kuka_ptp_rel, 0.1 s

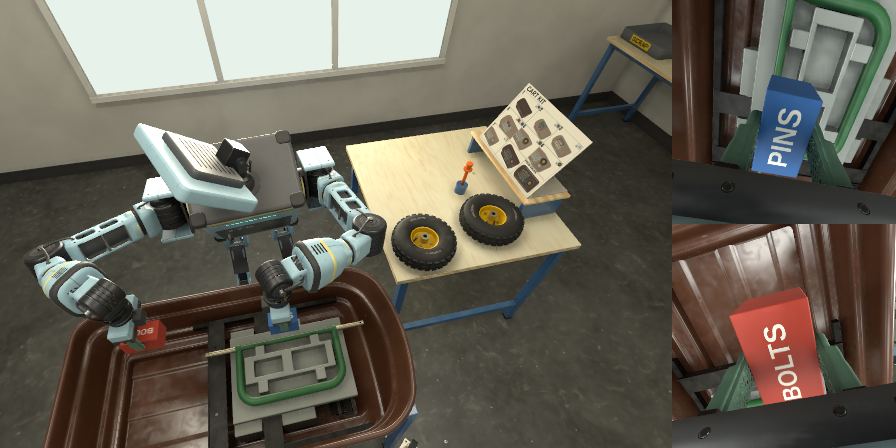R joints 136 67 -82 112 103 -106 -37, 449 -350 267, 0 1 -100, -100 9 0, 56. L joints 134 15 -82 86 101 -102 -22, 512 29 271, 0 0 -100, 100 -9 0, 43. Torso joints 327. Base. Camera 983 40 1227, -61 18 -77, 28 96 0

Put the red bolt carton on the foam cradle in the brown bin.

R: GRIP(50.9)
L: PTP_REL {A1 0.04, A2 -4.23, A3 -0.07, A4 -5.70, A5 -0.86, A6 -0.04, A7 -1.56}
L: GRIP(38.4)
